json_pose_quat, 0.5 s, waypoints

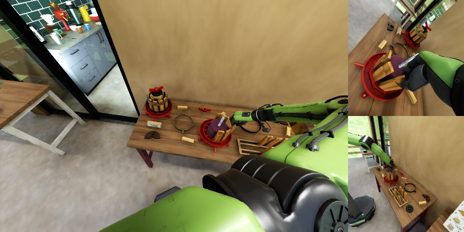R 348 -557 225, 12 -14 -98, 76 65 0, 6, tips 15 35 125, 24 56 126, 6 55 126, -10 43 56. Base. Head -23 53. Camera 119 -29 858, 56 -24 -80, -39 -92 0
{"arm": {"position": [0.348, -0.557, 0.225], "rotation": [0.086, 0.417, 0.904, -0.040], "gripper": 0.006, "thumb": [0.015, 0.035, 0.125], "index": [0.024, 0.056, 0.126], "middle": [0.006, 0.055, 0.126], "ring": [-0.010, 0.043, 0.056]}, "base": [0.000, 0.000, 0.000], "head": [-0.400, 0.919]}

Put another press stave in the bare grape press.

{"arm": {"position": [0.349, -0.546, 0.216], "rotation": [0.105, 0.411, 0.903, -0.064], "gripper": 0.000, "thumb": [0.016, 0.047, 0.121], "index": [0.022, 0.050, 0.124], "middle": [0.006, 0.050, 0.123], "ring": [-0.010, 0.042, 0.056]}, "base": [0.000, 0.000, 0.001], "head": [-0.399, 0.920]}
